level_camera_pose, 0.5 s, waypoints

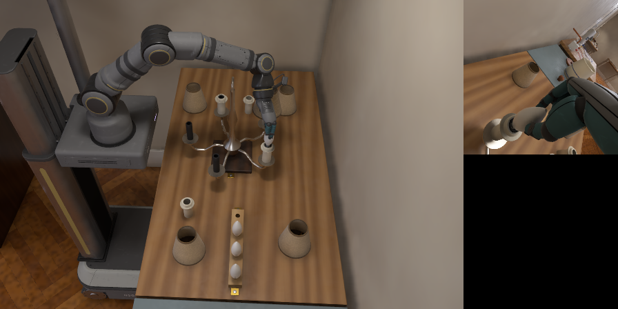R 123 931 899, 2 100 -1, 14 -1 -99, 12, tips 11 22 105, 13 56 105, 5 38 58. Base. Camera 1165, 0 76 65, 100 -1 0
R531733475502600499514499401012t500500500i500500500m500500500 B500500500

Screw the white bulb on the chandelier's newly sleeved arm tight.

R531733475502600500514499401019t493497500i508504500m500500499
